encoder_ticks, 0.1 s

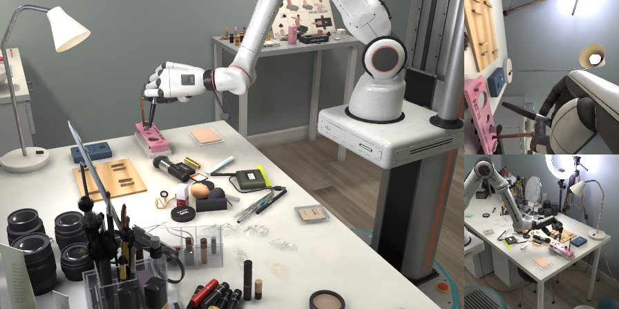R joints 38 31 128 16 -70 -33, 591 -424 900, 33 -82 -47, 92 15 37, 3, tips 24 48 155, 26 82 157, 9 62 101, -14 57 90, -30 56 81. Torso joints 488. Base. Camera 1092 983 1423, -44 -78 -44, -87 49 0
2475,2402,3499,2235,1247,1668,3,24,48,155,26,82,157,9,62,101,-14,57,90,-30,56,81,488,0,0,2048

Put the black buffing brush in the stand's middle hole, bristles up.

2519,2403,3474,2059,1289,1621,1,24,49,155,26,82,156,9,62,102,-14,58,90,-30,56,81,488,0,0,2048
